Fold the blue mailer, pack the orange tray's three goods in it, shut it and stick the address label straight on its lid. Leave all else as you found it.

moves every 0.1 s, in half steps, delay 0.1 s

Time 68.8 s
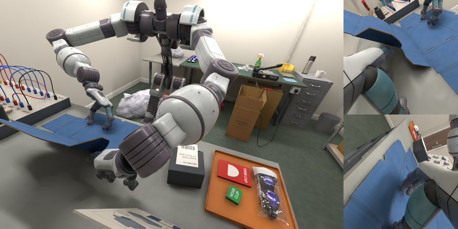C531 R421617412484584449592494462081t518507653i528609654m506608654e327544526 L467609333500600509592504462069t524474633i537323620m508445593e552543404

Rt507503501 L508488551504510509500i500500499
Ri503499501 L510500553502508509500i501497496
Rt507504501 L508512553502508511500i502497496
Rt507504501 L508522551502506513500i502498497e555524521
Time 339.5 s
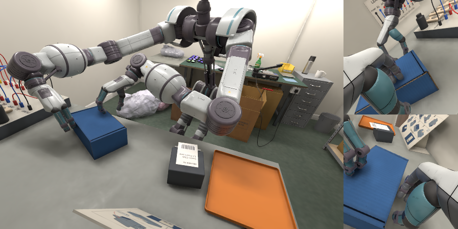C531 R401601390515598514570500428032t521532653i529584655m506584654e412549501 L437595419485598485569522569060t521482653i530402654m506401654e554571376

hold
hold
R486476497i500497500m500499501 L502478498t500499500i500502500m500502500
R471452500498500502500t500504501i500493500m500496501 L510454492498502502500t500495500i500505500m500505500
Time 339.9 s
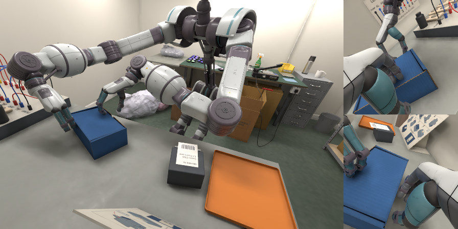C531 R401601390515598515570500428032t521532653i529584655m506584654e412548500 L437596419485598485569522569059t521482653i530402654m506401654e555571376

R459440520495500505500t500507500m500492500e479466522 L532444474492502509500t500492500i500508500m500508500e532472474
R452450547492498509500t500510500i500493499m500490499e468476555 L556456456485500515500t500489500i500510500m500510500e568474465
R444452566487496512500t500505500i500494500m500494500e464484576 L573462443481500521500t500490500i500511500m500511500e600476461
R440454573485496513500t500504500m500495500e466488585 L580466439479500522500t501495499i500504499m500502499e617476465
